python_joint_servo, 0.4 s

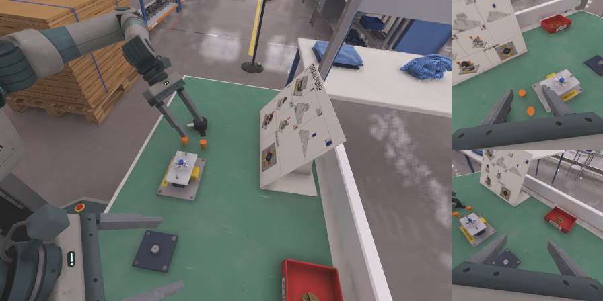R joints 83 45 -66 127 -114 76 45, 619 -99 187, 57 42 -71, 59 -80 0, 110. L joints 88 75 -81 138 -114 65 48, 556 305 122, 62 -23 -75, -35 -94 0, 78. Torso joints 570. Base. Camera 714 -188 590, -4 66 -75, 98 16 8
right.servo_j([1.452, 0.778, -1.146, 2.216, -1.989, 1.328, 0.782])
right.gripper.move(0.110)
left.servo_j([1.536, 1.317, -1.415, 2.404, -1.997, 1.133, 0.831])
left.gripper.move(0.078)
torso.move(0.570)
base.move(0.000, 0.000, 0.000)

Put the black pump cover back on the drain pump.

right.servo_j([1.452, 0.777, -1.146, 2.215, -1.989, 1.329, 0.782])
left.servo_j([1.488, 1.516, -1.414, 2.313, -1.983, 1.045, 0.723])
